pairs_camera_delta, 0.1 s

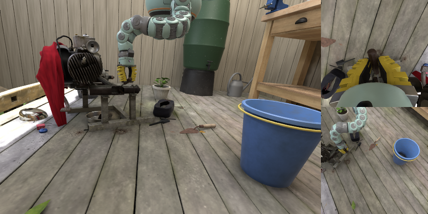R -154 -127 784, 4 99 11, -83 9 -55, 13. Camera 403, 9 -95 -29

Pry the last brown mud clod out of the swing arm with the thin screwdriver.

position x=+3 y=+2 z=-3 rotation rx=-0.3 ry=+0.0 rz=-0.3 grip=-6
